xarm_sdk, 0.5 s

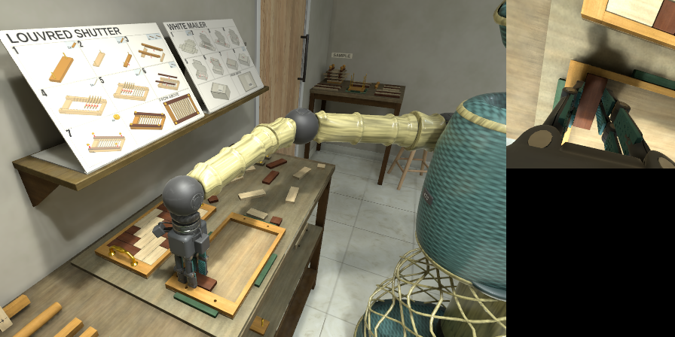R 834 282 49, 1 0 -100, -33 -94 0, 32. Camera 617 797 634, 11 -87 -47, -99 -13 0
arm.set_servo_cartesian([833.5, 282.2, 48.6, 180.0, -0.3, -19.4])
arm.set_gripper_position(245)

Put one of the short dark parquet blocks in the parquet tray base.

arm.set_servo_cartesian([833.3, 281.6, 50.4, 180.1, -0.6, -19.2])
arm.set_gripper_position(345)
